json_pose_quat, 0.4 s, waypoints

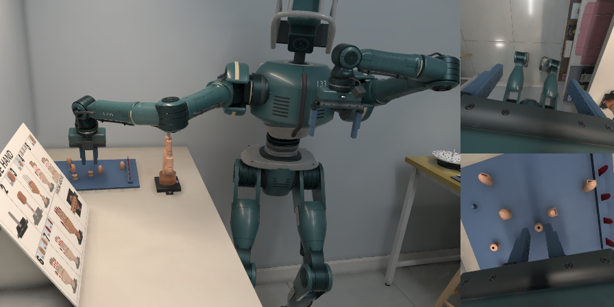R 116 -690 68, -30 -6 -95, -20 98 0, 26. L 350 45 280, 0 0 -100, 0 -100 0, 110. Base. Camera 1390 -327 586, -94 8 -34, 6 100 7
{"right": {"position": [0.116, -0.690, 0.068], "rotation": [0.155, 0.100, -0.983, 0.016], "gripper": 0.026}, "left": {"position": [0.350, 0.045, 0.280], "rotation": [0.000, 1.000, 0.000, 0.000], "gripper": 0.110}, "base": [0.000, 0.000, 0.000]}

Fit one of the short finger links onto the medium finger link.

{"right": {"position": [0.116, -0.689, 0.026], "rotation": [0.155, 0.101, -0.983, 0.017]}}
